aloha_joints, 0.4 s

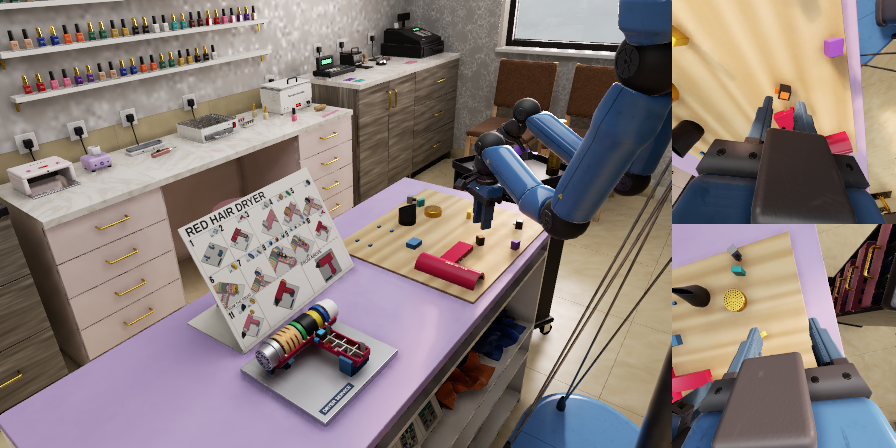R joints 5 2 118 0 -90 0, 533 -256 159, 50 -5 -87, -9 -100 0, 68. L joints -36 15 93 0 -108 -90, 436 -44 81, 0 0 -100, -81 58 0, 32. Torso joints 762. Base. Camera -43 1165 730, 57 -68 -46, -78 -63 -4
[-0.629, 0.254, 1.623, 0.000, -1.880, -1.567, 0.34, 0.087, 0.036, 2.061, -0.002, -1.575, 0.004, 0.72, 0.762, 0.000, 0.000, 0.000]

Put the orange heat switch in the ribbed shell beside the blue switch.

[-0.622, 0.239, 1.563, 0.000, -1.804, -1.600, 0.34, 0.087, 0.036, 2.061, -0.002, -1.575, 0.004, 0.72, 0.762, 0.000, 0.000, 0.000]
